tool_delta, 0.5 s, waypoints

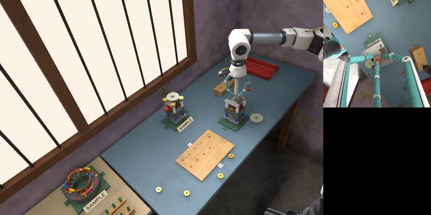R 257 825 905, 2 100 2, 28 -2 96, 26, tips 0 -19 199, 17 10 199, -16 10 199. Base. Camera 1004, -10 68 73, 99 15 0

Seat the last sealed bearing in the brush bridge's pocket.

R500500488501500500502t500500501i501500500m500500500 B500500500
